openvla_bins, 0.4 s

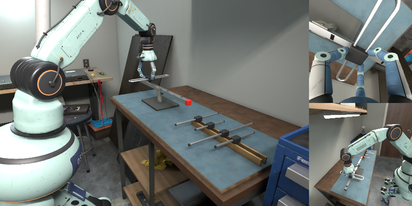R -32 -154 1149, 3 94 35, -48 -29 83, 47, tips 0 -38 146, 24 14 146, -25 14 146. Base. Camera 396, 0 -94 -35

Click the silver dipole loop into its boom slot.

128 136 131 128 127 129 58 128 128 128 128 128 128 128 128 128 128 128 128
